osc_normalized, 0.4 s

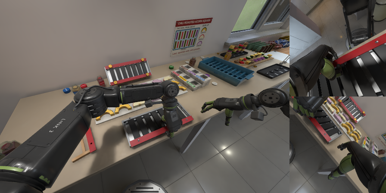R 420 -362 63, -2 1 -100, 71 71 -1, 96, tips 15 -12 123, 24 105 124, 6 106 125, -10 41 66, -22 39 59. L 369 -103 24, 17 16 -97, 87 44 22, 10, tips 18 -30 106, 18 -65 110, 6 -45 63, -10 -43 55, -22 -42 51. Base. Head 0 44. Camera 105 -4 513, 72 0 -70, 0 -100 0

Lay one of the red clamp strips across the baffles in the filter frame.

[0.000, 0.000, 0.000, 0.000, 0.000, 0.000, -1.00, 0.000, 0.000, 0.000, 0.000, 0.000, 0.000, 0.000, 0.000, 0.000, 0.000, 0.000, 0.000, 0.000, 0.000, 0.000, 0.000, 0.006, 0.028, 0.000, 0.000, 0.000, 0.71, -0.005, 0.059, 0.027, -0.009, -0.080, 0.023, 0.000, 0.000, 0.000, 0.000, 0.000, 0.000, 0.000, 0.000, 0.000, 0.000, 0.000, 0.000, 0.000, 0.000]
